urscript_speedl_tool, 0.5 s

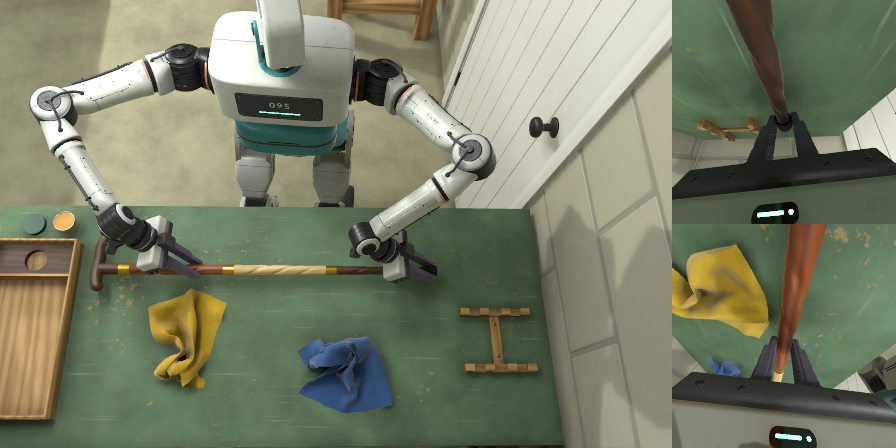R -312 1352 412, 50 85 -15, 0 17 99, 26. L 285 1360 416, 70 71 -7, 0 10 99, 27. Base. Camera 1413, 3 93 37, 100 -3 0

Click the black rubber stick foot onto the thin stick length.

speedl(in_tool([0.033, 0.011, 0.057, -0.19, -0.01, 0.11]), a=5) # right
rq_move(255) # right
speedl(in_tool([0.038, 0.004, 0.037, -0.16, -0.02, 0.16]), a=5) # left
rq_move(254) # left
set_base([0.000, 0.000, 0.000])
